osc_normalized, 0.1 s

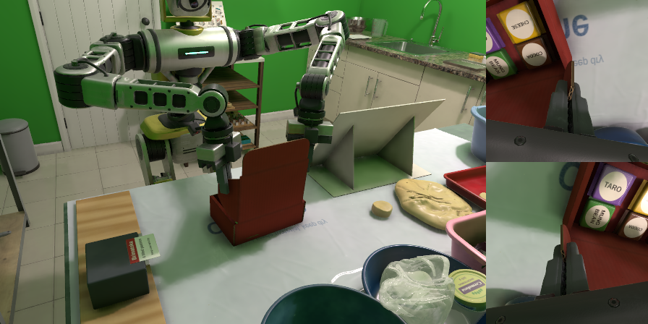R 508 -101 162, 14 9 -99, -50 87 1, 2. L 513 131 161, 13 -9 -99, 53 85 -1, 2. Base. Camera 1112 -415 606, -75 45 -48, 49 87 3

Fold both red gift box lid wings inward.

[-0.020, 0.028, -0.001, 0.000, -0.028, -0.210, 1.00, -0.011, -0.028, 0.001, 0.005, -0.008, 0.209, 1.00, 0.000, 0.000, 0.000]
